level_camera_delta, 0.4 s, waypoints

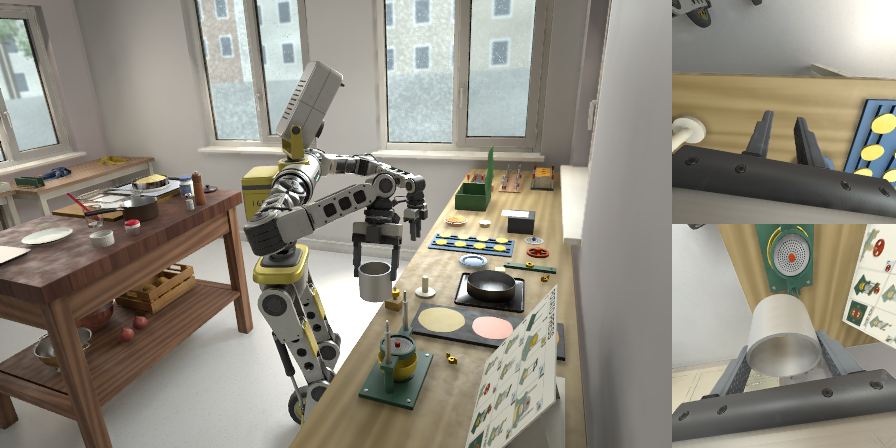R 61 491 978, -12 94 -32, 94 0 -34, 78. L 268 680 1659, 0 100 0, 58 0 81, 28. Base. Camera 807, -2 35 94, 100 6 0

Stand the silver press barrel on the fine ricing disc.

R504504501500507500490 L500500500 B500500500
